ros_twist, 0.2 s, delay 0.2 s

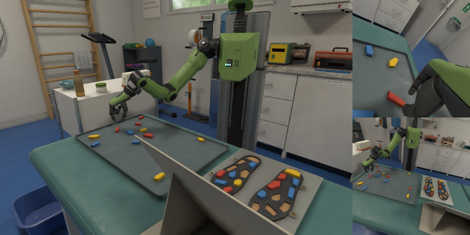R 562 -428 65, 0 -6 -100, 64 -76 5, 11, tips 15 28 124, 15 65 125, 7 43 74, -10 40 66. Base. Camera 1274 324 452, -80 -47 -36, -50 86 -2

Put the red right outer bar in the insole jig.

twist: {linear: {x: 0.014, y: -0.001, z: -0.026}, angular: {x: 0.03, y: 0.00, z: 0.00}}
gripper: {position: 0.011}
thumb: {thumb_x: 0.000, thumb_y: 0.000, thumb_z: 0.000}
index: {index_x: 0.004, index_y: 0.007, index_z: -0.001}
middle: {middle_x: 0.000, middle_y: 0.000, middle_z: 0.000}
ring: {ring_x: 0.000, ring_y: 0.000, ring_z: 0.000}
cmd_vel: {linear: {x: 0.001, y: 0.000}, angular: {z: 0.00}}
